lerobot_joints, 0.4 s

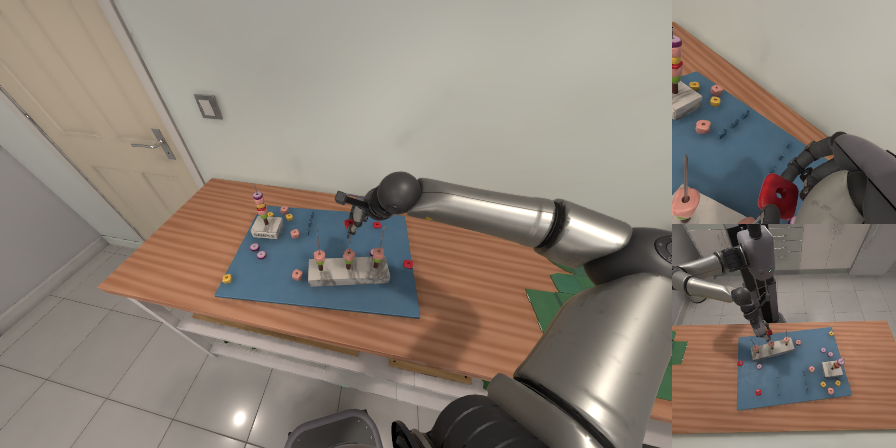R joints 129 64 59 120 80 59 -94, 496 -141 236, 2 39 -92, 94 -31 -11, 14, tips 14 21 91, 15 56 91, 6 38 53, -8 36 47. Torso joints 820. Base. Camera 129 -21 635, 68 -16 -72, -23 -97 0
{"j1.pos": 129.3, "j2.pos": 63.8, "j3.pos": 59.1, "j4.pos": 120.2, "j5.pos": 80.4, "j6.pos": 59.2, "j7.pos": -93.7, "grip.pos": 17, "thumb_x.pos": 14.3, "thumb_y.pos": 20.8, "thumb_z.pos": 91.1, "index_x.pos": 14.9, "index_y.pos": 55.6, "index_z.pos": 91.3, "middle_x.pos": 5.5, "middle_y.pos": 38.2, "middle_z.pos": 52.5, "ring_x.pos": -8.3, "ring_y.pos": 35.8, "ring_z.pos": 47.2, "t1.pos": 820.3, "forward.pos": 0.0, "left.pos": 0.0, "turn_left.pos": 0.0}

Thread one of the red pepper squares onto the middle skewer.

{"j1.pos": 129.1, "j2.pos": 64.5, "j3.pos": 58.6, "j4.pos": 120.6, "j5.pos": 79.4, "j6.pos": 59.0, "j7.pos": -93.1, "grip.pos": 0, "thumb_x.pos": 16.3, "thumb_y.pos": 37.8, "thumb_z.pos": 83.1, "index_x.pos": 17.9, "index_y.pos": 39.6, "index_z.pos": 83.3, "middle_x.pos": 5.5, "middle_y.pos": 38.2, "middle_z.pos": 53.5, "ring_x.pos": -8.2, "ring_y.pos": 35.0, "ring_z.pos": 47.9, "t1.pos": 820.3, "forward.pos": 0.0, "left.pos": -0.1, "turn_left.pos": 0.0}
